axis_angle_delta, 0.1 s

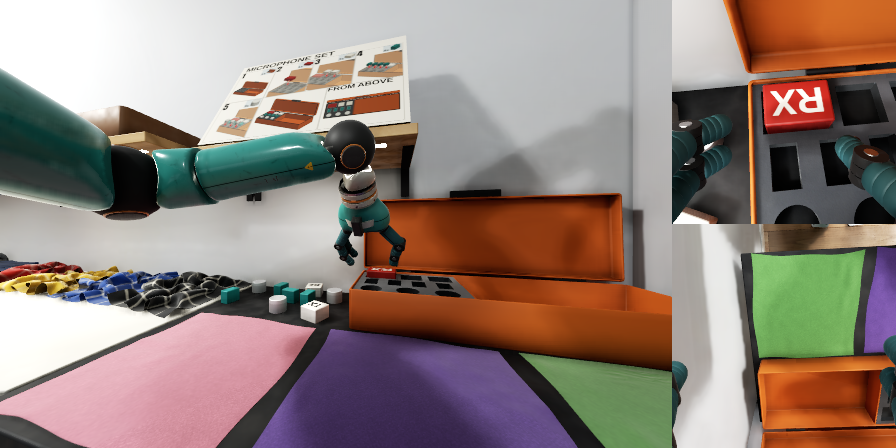R 394 -318 341, 0 0 -100, 0 100 0, 126, tips 0 -75 146, 12 74 147, -12 74 147. L 640 72 113, 66 -6 -75, -14 -99 -4, 69, tips 0 44 146, 12 -42 147, -12 -43 147. Base. Head 15 0. Camera 178 23 182, 97 26 0, 26 -97 0

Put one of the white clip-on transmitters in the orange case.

right position: 0.0 0.0 0.0
left position: -1.3 1.9 -0.2; rotation: 0.31 0.08 -0.95 6.3; gripper: 7.0; thumb: 0.0 0.0 0.0; index: 0.0 -0.1 0.0; middle: 0.0 0.0 0.0
base: 0.0 0.0 0.0
head: 0.1 0.1
